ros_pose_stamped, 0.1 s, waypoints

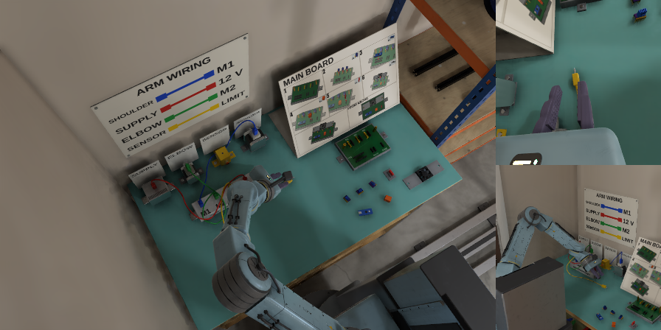R -33 -520 67, -77 -8 -63, -11 99 0, 26. Base. Camera 267 -184 1306, -18 -33 -93, -87 50 -1
pose: {position: {x: -0.0326, y: -0.5196, z: 0.0671}, orientation: {x: 0.049, y: -0.901, z: 0.022, w: 0.431}}
gripper: {position: 0.0258}
base: {forward: 0.0000, left: 0.0000, turn_left: 0.000}

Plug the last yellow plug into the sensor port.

pose: {position: {x: -0.0323, y: -0.5189, z: 0.0546}, orientation: {x: 0.050, y: -0.899, z: 0.022, w: 0.434}}
base: {forward: 0.0003, left: 0.0000, turn_left: 0.000}
